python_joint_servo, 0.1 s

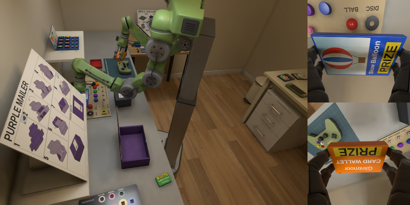R joints -1 -40 79 88 115 154 26, 424 -192 1026, 21 0 -98, 1 100 0, 103, tips 19 -61 148, 18 58 147, -18 58 147, -18 -60 147. L joints 1 3 30 79 127 134 63, 540 220 901, 12 5 -99, -42 91 -1, 126, tips 18 80 142, 18 -83 141, -18 -82 142, -18 80 142. Torso joints 768. Base. Camera -41 1024 1767, 10 -73 -68, -97 -23 11
right.servo_j([-0.021, -0.706, 1.384, 1.539, 1.999, 2.682, 0.459])
right.gripper.move(0.103)
right.move_thumb(0.019, -0.061, 0.148)
right.move_index(0.018, 0.058, 0.147)
right.move_middle(-0.018, 0.058, 0.147)
right.move_ring(-0.018, -0.060, 0.147)
left.servo_j([0.023, 0.060, 0.529, 1.378, 2.225, 2.342, 1.096])
left.gripper.move(0.126)
left.move_thumb(0.018, 0.080, 0.142)
left.move_index(0.018, -0.083, 0.141)
left.move_middle(-0.018, -0.082, 0.142)
left.move_ring(-0.018, 0.080, 0.142)
torso.move(0.768)
base.move(0.000, 0.000, 0.000)

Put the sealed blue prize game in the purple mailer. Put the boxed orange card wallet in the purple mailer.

right.servo_j([-0.021, -0.703, 1.383, 1.537, 1.999, 2.682, 0.460])
right.gripper.move(0.088)
right.move_thumb(0.019, -0.049, 0.150)
right.move_index(0.018, 0.036, 0.148)
right.move_middle(-0.018, 0.036, 0.148)
right.move_ring(-0.018, -0.036, 0.149)
left.servo_j([0.006, -0.101, 0.704, 1.475, 2.101, 2.517, 0.861])
left.move_thumb(0.018, 0.066, 0.148)
left.move_index(0.018, -0.061, 0.149)
left.move_middle(-0.018, -0.060, 0.149)
left.move_ring(-0.018, 0.056, 0.150)
